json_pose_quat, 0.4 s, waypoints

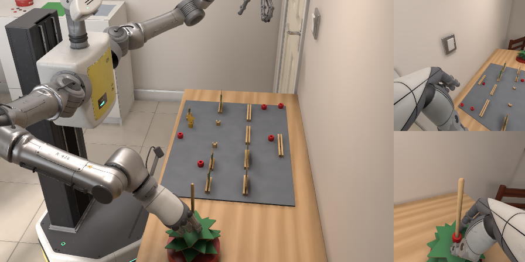R 585 -590 110, 33 38 -87, 75 -66 0, 15, tips 15 29 135, 17 72 135, 7 48 68, -11 47 60. L 639 330 350, -22 -37 -90, -86 52 0, 104, tips 9 10 133, 25 -112 135, 6 -113 135, -11 -113 131. Base. Camera 749 -1334 893, -16 82 -55, 98 19 -1
{"right": {"position": [0.585, -0.590, 0.110], "rotation": [0.106, -0.880, -0.398, -0.236], "gripper": 0.015, "thumb": [0.015, 0.029, 0.135], "index": [0.017, 0.072, 0.135], "middle": [0.007, 0.048, 0.068], "ring": [-0.011, 0.047, 0.060]}, "left": {"position": [0.639, 0.330, 0.350], "rotation": [0.189, 0.480, -0.850, 0.109], "gripper": 0.104, "thumb": [0.009, 0.010, 0.133], "index": [0.025, -0.112, 0.135], "middle": [0.006, -0.113, 0.135], "ring": [-0.011, -0.113, 0.131]}, "base": [0.000, 0.000, 0.000]}

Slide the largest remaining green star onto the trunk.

{"right": {"position": [0.577, -0.597, 0.120], "gripper": 0.016, "thumb": [0.014, 0.028, 0.135], "index": [0.016, 0.072, 0.135], "middle": [0.006, 0.047, 0.079], "ring": [-0.011, 0.044, 0.070]}, "left": {"middle": [0.007, -0.113, 0.135]}}
